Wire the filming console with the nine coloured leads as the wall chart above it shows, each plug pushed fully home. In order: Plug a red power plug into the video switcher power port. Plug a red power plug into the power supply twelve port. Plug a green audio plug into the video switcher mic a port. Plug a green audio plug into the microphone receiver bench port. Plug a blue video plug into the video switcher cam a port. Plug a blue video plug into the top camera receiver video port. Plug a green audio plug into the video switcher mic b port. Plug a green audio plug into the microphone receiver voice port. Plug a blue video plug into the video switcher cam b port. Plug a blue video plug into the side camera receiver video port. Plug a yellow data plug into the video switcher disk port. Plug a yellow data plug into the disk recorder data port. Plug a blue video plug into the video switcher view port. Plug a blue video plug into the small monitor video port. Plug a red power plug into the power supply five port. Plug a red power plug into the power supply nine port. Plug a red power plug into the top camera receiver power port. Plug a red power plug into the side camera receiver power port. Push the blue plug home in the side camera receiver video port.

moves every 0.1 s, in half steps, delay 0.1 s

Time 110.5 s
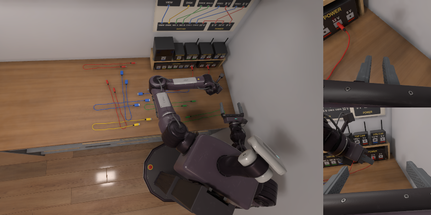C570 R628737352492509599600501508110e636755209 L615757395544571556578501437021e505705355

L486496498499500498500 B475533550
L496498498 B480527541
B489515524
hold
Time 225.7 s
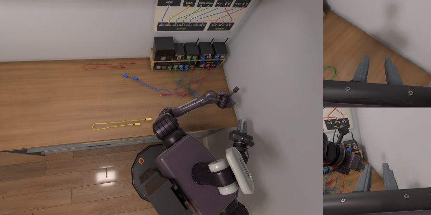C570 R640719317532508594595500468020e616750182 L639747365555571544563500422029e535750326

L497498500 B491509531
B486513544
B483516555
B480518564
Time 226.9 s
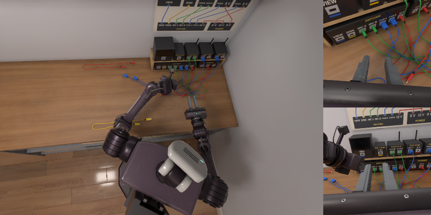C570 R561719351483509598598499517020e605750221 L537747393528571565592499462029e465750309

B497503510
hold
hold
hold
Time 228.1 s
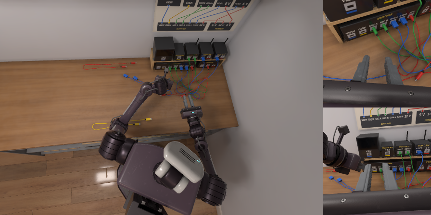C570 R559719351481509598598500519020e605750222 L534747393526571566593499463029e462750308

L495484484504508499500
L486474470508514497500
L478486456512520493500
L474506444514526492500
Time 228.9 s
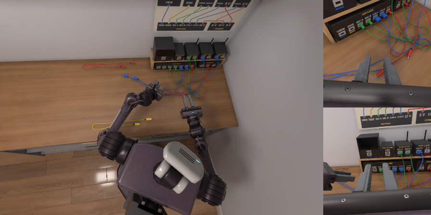C570 R558719351481508598598500519020e605750222 L525748373554557562575500434025e441754284

L467524424505534496500e436478429
L467524424503534498500
L465524423498534501500
L465526423497534505500
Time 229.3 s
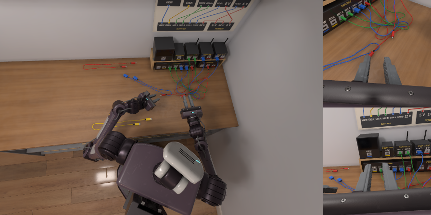C570 R558719351481508598598500519020e605750222 L517754356569555547556500417025e428748269

L465528423496534508500
L464528426493534511500
L466530428493534513500
L467534432494532515500e456462499
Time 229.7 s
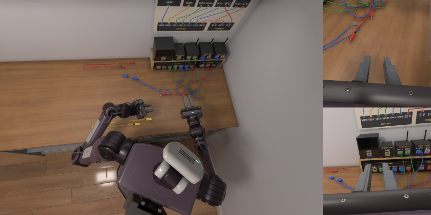C570 R558719351481508598598500519020e605750222 L509760339574562526533500406025e418740264

L475538443495526517500e455458510
L486542457497522515500e467468516
L497540477497516510500e488490517
L505534491499510506500e500502516
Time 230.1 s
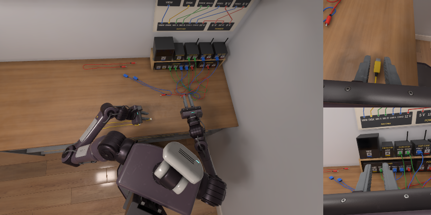C570 R558719351481508598598499519020e605750222 L506769330571570512516500401025e411734266

L506518498
L502504499
hold
hold
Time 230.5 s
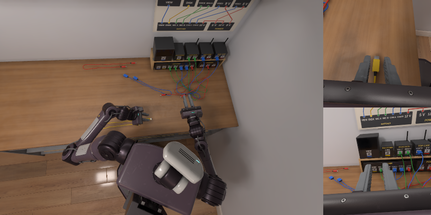C570 R558719351481509598598500519020e605750222 L507772330570571510515500401025e412734267

hold
L504518499
L506536498500502500500
L504538499
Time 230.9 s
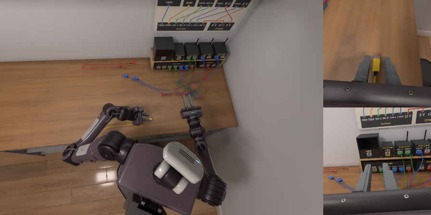C570 R558719351481509598598500519020e605750222 L507776330570571510514500401025e412735267

L502532499500502500500
L502524499
L500514497
L499506498
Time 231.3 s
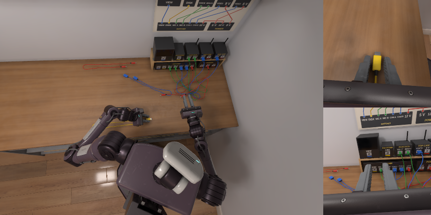C570 R558719351481509598598500519020e605750222 L508781330570571509513500401025e414736266

hold
hold
L500498497500500500475
hold
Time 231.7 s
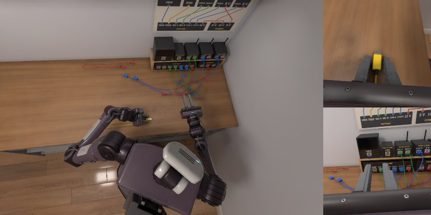C570 R558719351481509598598500519020e605750222 L507782330570571509513500401025e414736266

hold
hold
hold
hold
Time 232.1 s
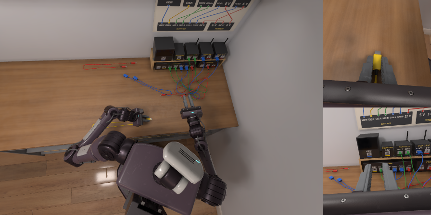C570 R558719351481509598598500519020e605750222 L507782330570571509513500401015e414736266

hold
hold
L499480498500496500500
L498462501501492502500
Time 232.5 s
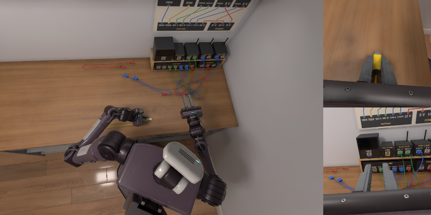C570 R558719351481509598598500519020e605750222 L507780330570570510514499401015e413736265

L503454510501484502500
L510452525500476500500
L518460545500470500500
L523472561502466499500
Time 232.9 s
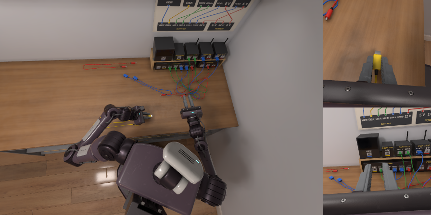C570 R558719351481508598598499519020e605750222 L509771336567571522531500405015e414737268

L526482568502464499500
L526488571500464500500
L526490571500464500500
L525492570502466499500
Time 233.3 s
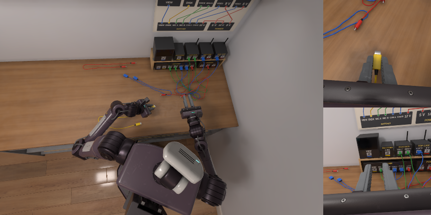C570 R558719351481509598598500519020e605750222 L515768352559571539555500417015e422743277

L524492568502466499500
L524492568500464500500
L524492568500464500500
L525492570501464502500
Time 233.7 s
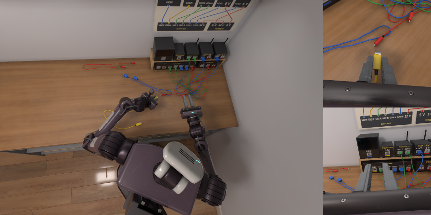C570 R559719351481509598598500519020e605750222 L520767368547571553575500434015e432749285

L524492568501464502500
L524492568502464499500
L522492569502464499500
L521494568500466500500
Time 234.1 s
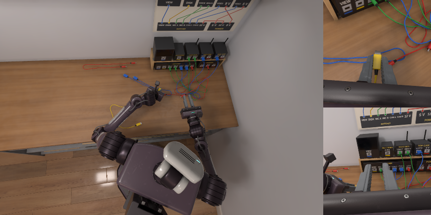C570 R559719351481509598598500519020e605750222 L525765384530571564591500458015e441750297

L521494568500466500500
L521494568503464500500
L519498566503464500500
L519502566500466500500
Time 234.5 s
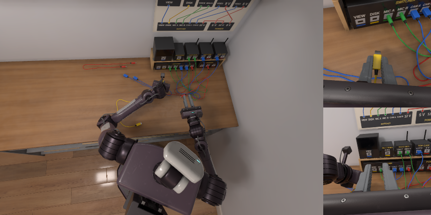C570 R559719351481509598598500519020e605750222 L530765399511571570599500484015e448744314

L520510563500466500500
L519518562502466499500
L516528559502472499500
L514536553500480500500
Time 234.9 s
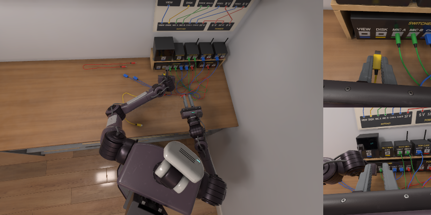C570 R559719351481509598598500519020e605750222 L534769414494571570600500509015e461737326

L509532544
L506520536
L503510526
L498504517
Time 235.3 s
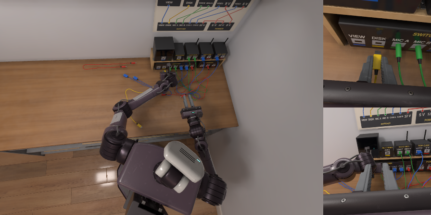C570 R559719351481509598598500519020e605750222 L535775422491571570599501513015e468734329

L498500507502500499500
hold
hold
hold
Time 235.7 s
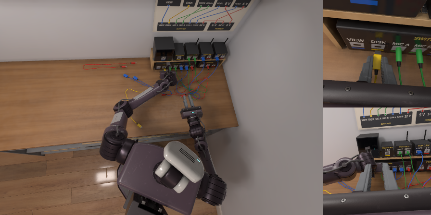C570 R559719351481509598598500519020e605750222 L535775424491570571599500513015e468734329

hold
hold
L497498500
hold
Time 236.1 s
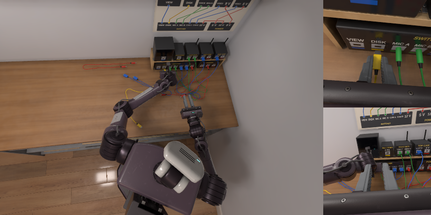C570 R559719351481509598598500519020e605750222 L535775424491570571599500513015e468734329

hold
hold
L500498503
L499498508
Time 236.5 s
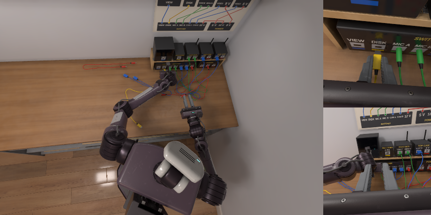C570 R559719351481508598598500519020e605750222 L535775424491570570599500513015e469734329

L500498510
L499498508
L496498511
L496498514
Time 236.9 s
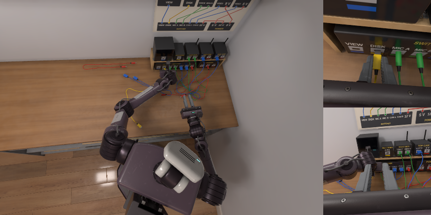C570 R559719351481508598598500519020e605750222 L535775427491570570599500513015e470733330

L497500518
L496500524
L496500521
L497500512
